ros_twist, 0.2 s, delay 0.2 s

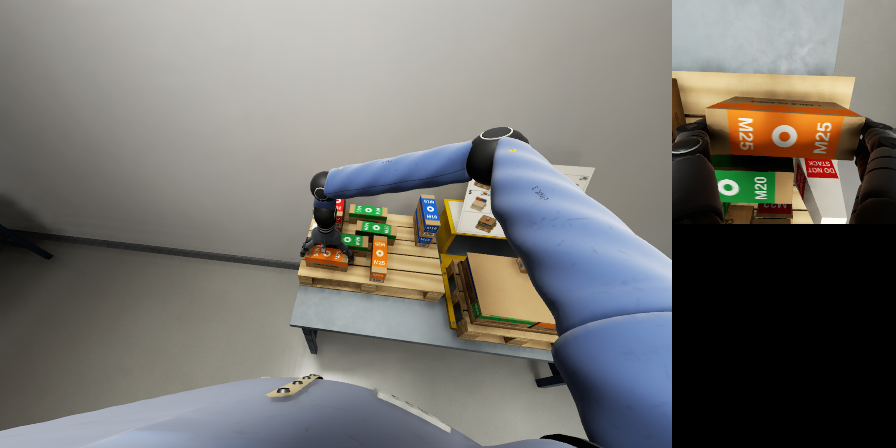R 643 155 170, 1 0 -100, -4 100 0, 152, tips 0 -101 171, 15 101 172, -15 101 172. Base. Camera 134 13 995, 63 13 -77, 20 -98 0

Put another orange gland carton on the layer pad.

twist: {linear: {x: 0.006, y: -0.038, z: 0.155}, angular: {x: 0.00, y: 0.00, z: 0.00}}
gripper: {position: 0.152}
thumb: {thumb_x: 0.000, thumb_y: 0.000, thumb_z: 0.000}
index: {index_x: 0.000, index_y: 0.000, index_z: 0.000}
middle: {middle_x: 0.000, middle_y: 0.000, middle_z: 0.000}
cmd_vel: {linear: {x: 0.000, y: 0.000}, angular: {z: 0.00}}
